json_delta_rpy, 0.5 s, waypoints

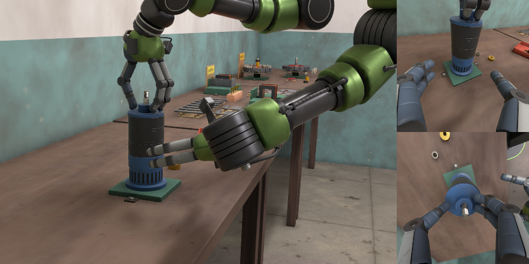R 513 168 189, -4 2 -100, -97 26 5, 43, tips 0 -32 145, 12 28 146, -12 28 146. L 417 228 108, 80 -50 -34, -53 -85 0, 104, tips 0 61 145, 12 -60 147, -12 -60 147. Base. Camera 136 1079 357, 27 -94 -23, -96 -28 2

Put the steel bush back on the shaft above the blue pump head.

{"right": {"position": {"x": 2.0, "y": -5.5, "z": 53.4}, "rotation": {"roll": 0.0, "pitch": 0.1, "yaw": 0.0}, "grip": 0.32, "thumb": {"thumb_x": 0.0, "thumb_y": 2.2, "thumb_z": 0.2}, "index": {"index_x": 0.0, "index_y": -1.8, "index_z": 0.0}, "middle": {"middle_x": 0.0, "middle_y": -2.0, "middle_z": 0.0}}, "left": {"position": {"x": 0.1, "y": -0.1, "z": -0.1}, "thumb": {"thumb_x": 0.0, "thumb_y": 0.3, "thumb_z": -0.1}, "index": {"index_x": 0.0, "index_y": -0.4, "index_z": -0.1}, "middle": {"middle_x": 0.0, "middle_y": 0.1, "middle_z": -0.1}}}
